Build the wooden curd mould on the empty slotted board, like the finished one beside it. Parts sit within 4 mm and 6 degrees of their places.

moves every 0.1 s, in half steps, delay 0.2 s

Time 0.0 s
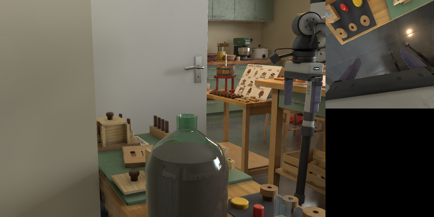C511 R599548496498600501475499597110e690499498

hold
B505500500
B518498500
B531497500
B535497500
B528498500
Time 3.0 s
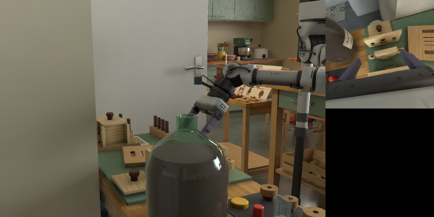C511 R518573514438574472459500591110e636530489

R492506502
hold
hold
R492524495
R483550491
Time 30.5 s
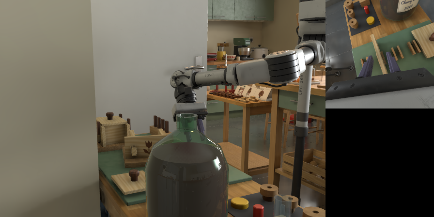C511 R529581524523576440407500464037e588521507

R502502499500496500500
hold
hold
Re466372521
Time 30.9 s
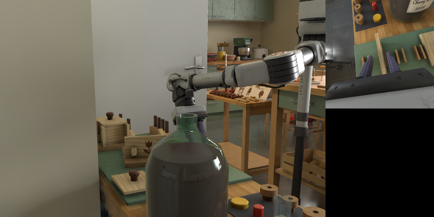C511 R530582523527577442409500458037e588521507

Re456338531
hold
hold
R502520492
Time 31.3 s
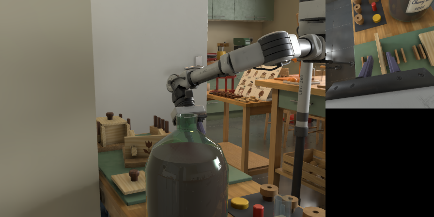C511 R529582524526576441409499459037e582500511

R505536485
R506540487
R504534488
R504528491
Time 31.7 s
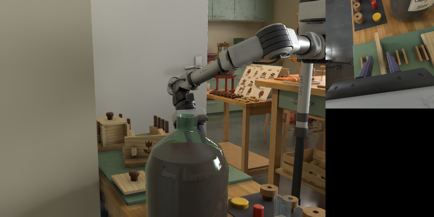C511 R530587522527577442409500458037e583504511

R501524495
R501514497
hold
hold
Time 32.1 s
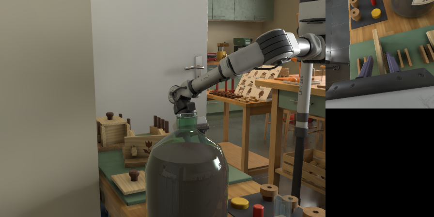C511 R531593520527577441409500458037e583506510

R500500500498500501469
hold
hold
hold
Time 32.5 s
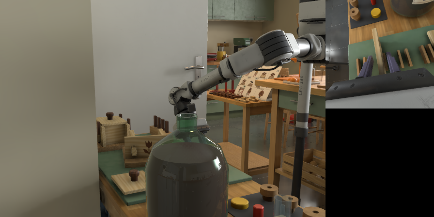C511 R531593520526576441409499458037e583507510

hold
hold
hold
hold
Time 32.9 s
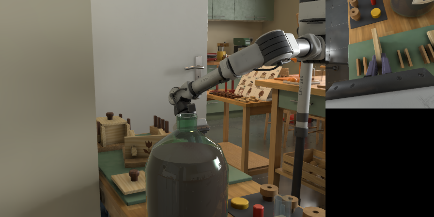C511 R531593520526576441409499458011e583506510

R500494500
R500470500500502500500
R498440501500506500500
R492418507500516500500
R487410513500526500500
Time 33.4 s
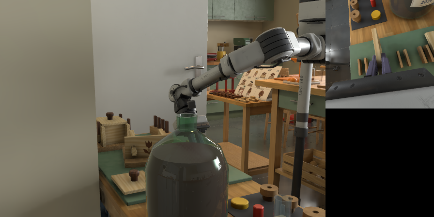C511 R531587520525576440408499461011e584502510

R480416521499534498500
R475430529499536498500
R471444534500536500500
R470454535500536500500
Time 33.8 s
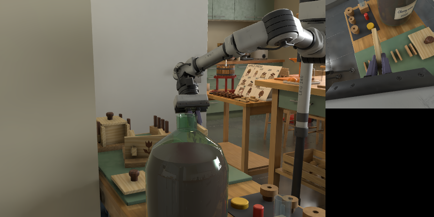C511 R526567525508576436401499487011e586489510

R467462538500536500500
R466468541500536500500
R466474544500536500500
R464478545500536500500
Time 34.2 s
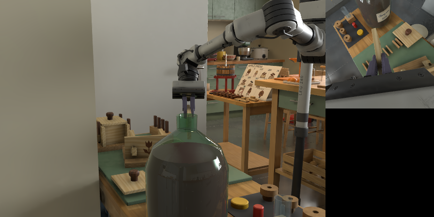C511 R519559534490576436401499514011e586483513

R464482545500536500500
R462486546500536500500
R463490548500536500500
R463492550500536500500
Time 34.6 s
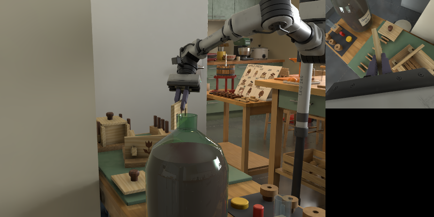C511 R511556544473576441409499541011e584480515

R463496550500536500500
R462500549500536500500
R463504550501536502500
R463506550501536502500
